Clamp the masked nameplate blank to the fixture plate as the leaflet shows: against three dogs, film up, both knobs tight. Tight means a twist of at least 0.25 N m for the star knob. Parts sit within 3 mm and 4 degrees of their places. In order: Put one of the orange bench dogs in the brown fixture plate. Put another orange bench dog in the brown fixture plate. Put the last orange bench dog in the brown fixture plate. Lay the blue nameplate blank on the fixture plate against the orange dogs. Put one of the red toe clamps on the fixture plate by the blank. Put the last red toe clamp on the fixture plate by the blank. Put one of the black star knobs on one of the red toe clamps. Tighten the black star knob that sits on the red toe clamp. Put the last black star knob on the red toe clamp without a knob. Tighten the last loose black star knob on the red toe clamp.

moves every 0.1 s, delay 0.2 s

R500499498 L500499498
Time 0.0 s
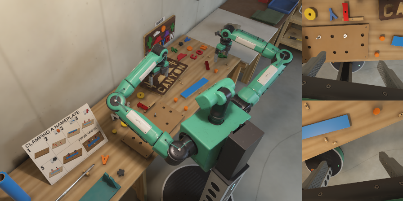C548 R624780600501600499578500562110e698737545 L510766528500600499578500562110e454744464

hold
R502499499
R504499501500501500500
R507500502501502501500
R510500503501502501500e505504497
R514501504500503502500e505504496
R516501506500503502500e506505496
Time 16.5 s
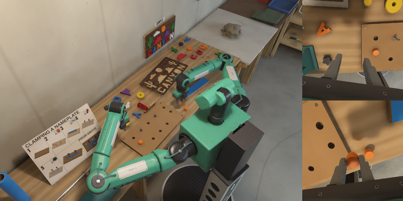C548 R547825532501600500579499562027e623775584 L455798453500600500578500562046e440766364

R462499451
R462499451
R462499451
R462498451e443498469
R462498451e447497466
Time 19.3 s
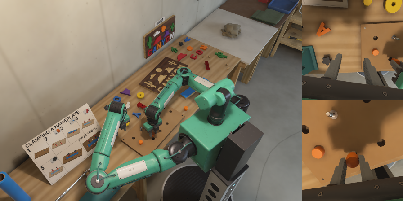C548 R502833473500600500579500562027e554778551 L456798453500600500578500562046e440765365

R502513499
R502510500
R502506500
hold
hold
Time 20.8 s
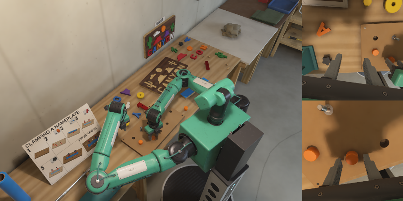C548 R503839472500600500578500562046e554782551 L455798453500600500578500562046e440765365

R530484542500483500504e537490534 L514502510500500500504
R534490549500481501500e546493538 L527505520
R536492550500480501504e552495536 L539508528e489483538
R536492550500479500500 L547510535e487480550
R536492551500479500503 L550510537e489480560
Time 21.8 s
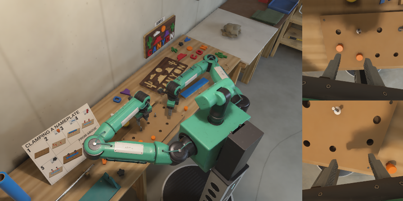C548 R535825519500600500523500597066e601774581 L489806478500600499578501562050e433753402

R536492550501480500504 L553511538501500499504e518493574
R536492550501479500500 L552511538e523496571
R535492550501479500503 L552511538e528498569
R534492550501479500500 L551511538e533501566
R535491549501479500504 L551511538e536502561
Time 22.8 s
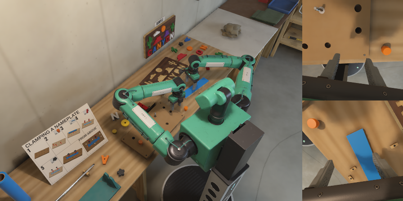C548 R572817572500600500450500586083e662774578 L542819519500600499578501562054e460748473

R517495524501489500500 L539517530e539515531
R508497512501494499500 L527518521e529514522
R503498503501498499504 L514515512
L505509504
hold
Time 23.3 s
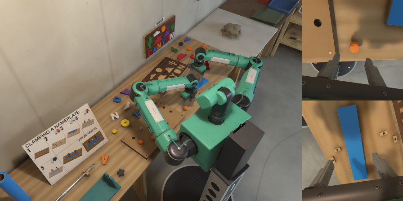C548 R582815587500600500433500574083e673774574 L562828534500600499578501562054e482754491

hold
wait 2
R500499499500500500503
hold
R500499498500500500496
hold
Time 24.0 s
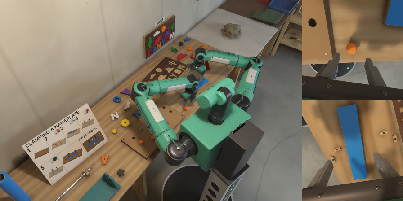C548 R582815587500600500433500574088e673774574 L563829535500600500578500562054e483755492

hold
R499499499
R498499498 L499500498
R498499497 L498500498
hold
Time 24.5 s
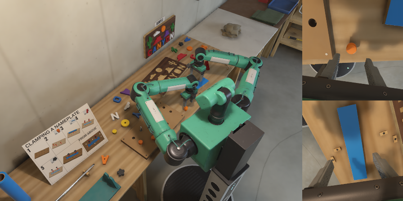C548 R582815587500600500433500574084e673774574 L563829535500600500578500562054e483755492

hold
hold
hold
L500499498
hold
L499498498
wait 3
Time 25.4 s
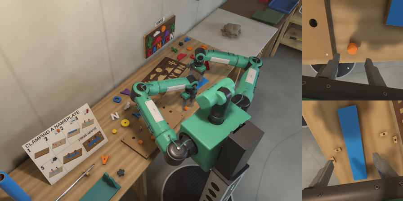C548 R581815586500600500433500574084e673774574 L563829534500600500578500562054e482755492

hold
hold
L500500499500501500500
hold
hold
L500499499
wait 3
L500499499500499500500
hold
hold
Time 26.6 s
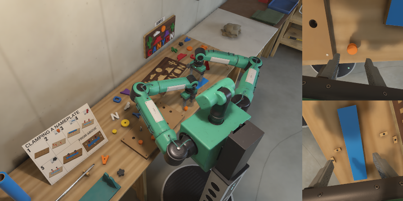C548 R581815586500600500433500574084e673774574 L563830534500600500579500562054e483755492

hold
L498508499
L497517499
L497525499
L498526499
L499521499
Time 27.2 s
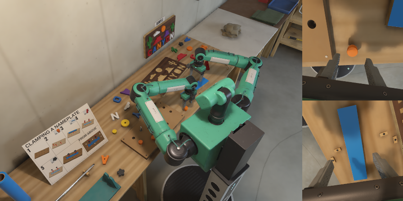C548 R581815586500600500433500574084e673774574 L562833535500600500578500562054e482757493

L499513499501500501460
L500506498501500501460
L500502498500500500460
L500499499500500500473
L500498499
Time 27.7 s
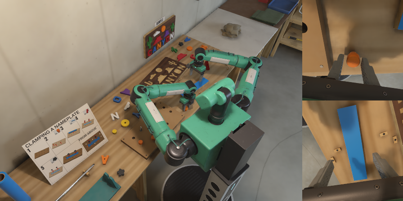C548 R581815586500600500433500574084e673774574 L561843535499600500578501562027e483762494

L500491499
L499481498
L497468495
L492461491
L481467483
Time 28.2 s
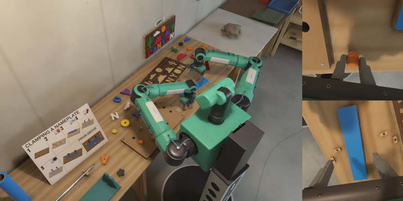C548 R581815586500600500433500574084e673774574 L561839535499600500578501562027e482760493

L469479473
L460490465e461490469
L456495461e457493463
L454498460e457497459
L454500460e458501456
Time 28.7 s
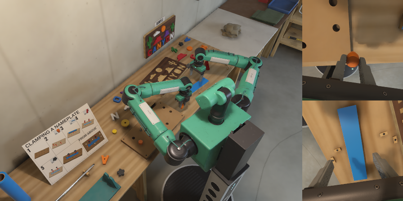C548 R581815586500600500433500574084e673774574 L549826524499600501578500562027e469752482

L459504464e466503460
L466509470e472505465
L478512480
L489512489
L496508496
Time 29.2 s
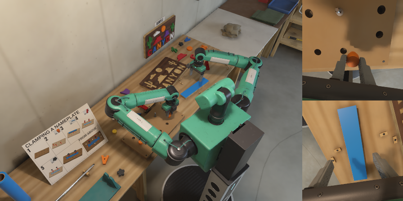C548 R581815586500600500433500574084e673774574 L528827506500600501578500562027e450752461

hold
hold
L500499498
L500500498
L502504496
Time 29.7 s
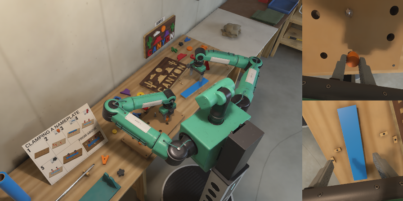C548 R581815586500600500433500574084e673774574 L525831503499600500578501562027e447754459

L504509493500500499500
L504514492
L503517493
L502517496
L500516498
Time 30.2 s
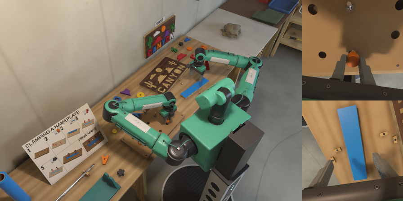C548 R581815586500600500433500574084e673774574 L526834501500600500578500562027e447756459

L500513498
L500508498
L500504499
hold
hold
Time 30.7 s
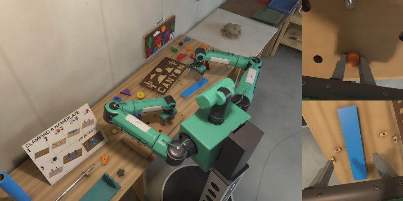C548 R581815586500600500433500574084e673774574 L527842500500600500578500562027e447761461

hold
R501508501
R503519503
R506532506
R507541508500499500500
R507543508
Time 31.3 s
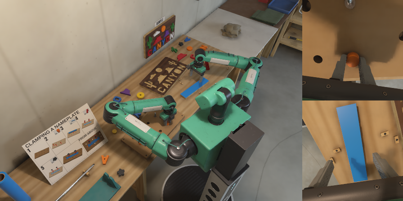C548 R582819587500600500433500574084e674775573 L527842500500600500578500562027e447761461

R507541507
R504534504501500501500e503507498
R501527501e499504500
R500519499
R500513499500500500460 L500502499500500500519
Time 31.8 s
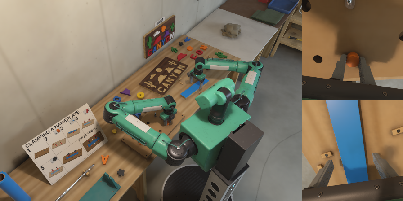C548 R585839591500600500432501573084e677781572 L527842500500600500578500562027e447761461

R500506499500500500460
R500501499500500500460
R500499499501500500460
R500497499501500500490 L500498498
R500490499500500500490 L500490498
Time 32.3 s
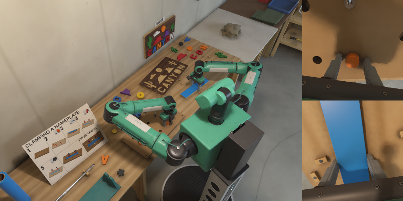C548 R585847591500600500432500573058e677782572 L527842501500600500578500562046e447761461

R499479498500500500490 L499481499
R498464496 L493471504501499500500e496482489
R496454492 L485466510500498500505e496480486
R489458480500499500500 L472473521500496500500e494486484
R482472467500498500500 L462484531500494500500
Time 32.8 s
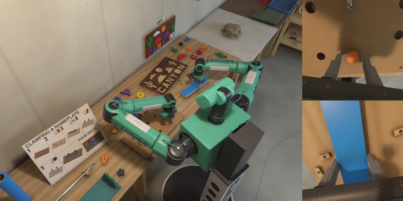C548 R585839591500600500432500573057e677780571 L526835501500600500578500563046e447757459

R474486455500498500500 L454492538500493500500
R470495447499498499500e470498514 L452496539500493500500e497505496
R469498443499498499500e463498516 L451497540500493500500
R469498443499498500500e460499516 L451497539501493500504
R469498443500498501500 L454498537501493500500
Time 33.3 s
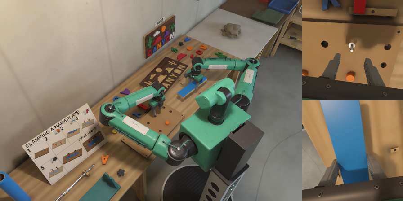C548 R575826573500600501430500572057e668777576 L506827518500600499571500570051e444754452

R468498443500497500500 L460500533501494501497
R467498444499497500500 L472503523501496501500
R465499445499498500500 L484506513
R461498448499498500500 L493504505501499501500
R457498451499498500500
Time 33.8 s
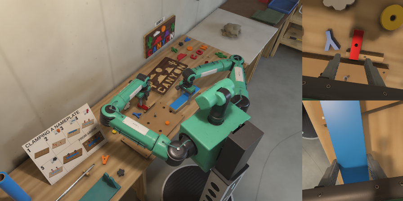C548 R558826544500600501427500569057e642777583 L484827536501600500563500578052e444758454

R454498455499498501500e429497493 L500499499
R452498457500498501500 L501499499500500500500
R452498458500498501500
R452500457500498500500
R451498458499498500500
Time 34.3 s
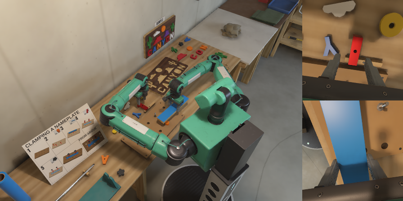C548 R536825519500600500425500566057e604776582 L482828538500600500562500578052e444758455

R453499459499497501500
R458503463
R465508469500499501500
R477511481
R489512491500499501500
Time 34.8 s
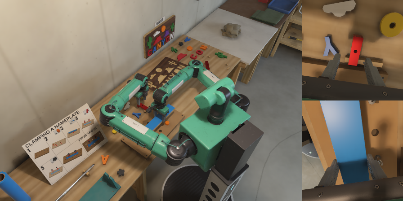C548 R511826498500600500422500563057e572777568 L482829538500600500562500578052e444758455

R497508498
R500502500
R501499500500500500500
hold
hold
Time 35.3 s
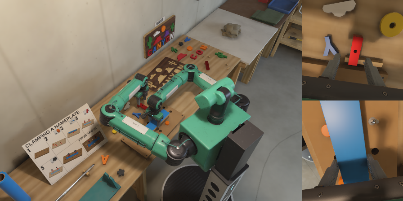C548 R504831492499600500422499562057e566780562 L482829538500600500562500578052e444758455

hold
R502498501 L502499500
R502499502
R502499501 L502499501
L502499500
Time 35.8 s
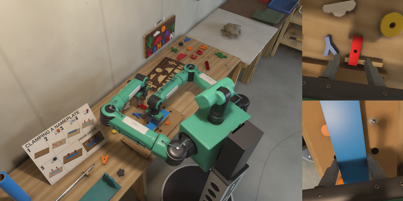C548 R504831492500600500422500562057e566780562 L482829538500600500562500578052e444758455

hold
hold
R503503503e504501503
R505508506499499500500e508504506
R506515506e508509506
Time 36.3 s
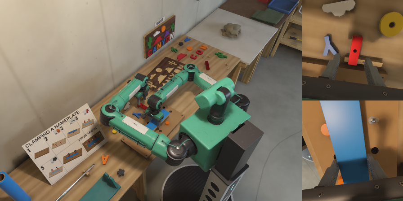C548 R505831493500600500422500562057e566780563 L482829538500600500562500578052e444758455

R505519504499500501500e507513504
R503516502e505510503
R502511500
R502508497
R501503496
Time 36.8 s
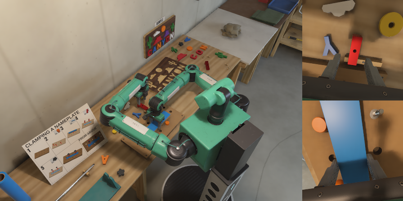C548 R506840495499600499421500562057e569783565 L482829538500600500562500578052e444758455

R501501495
R500500496
R500500497 L501499500
R500500498
hold
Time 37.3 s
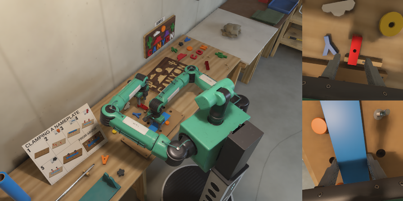C548 R507841494499600500421500562057e568785564 L483829538500600500562500578052e444759455

hold
L502509500
R501500498 L503519502e502508507
L503528502
L503529502
L502524500
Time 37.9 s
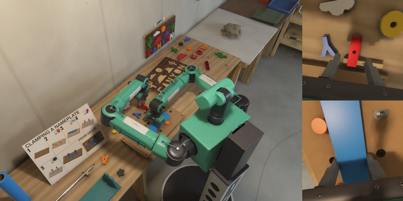C548 R507841494499600500421500562057e568784564 L483831538500600500562500578052e444760456

L501514500500500500460
L501506500500500500460
L501502499500500500460
L501499499500500501472
hold
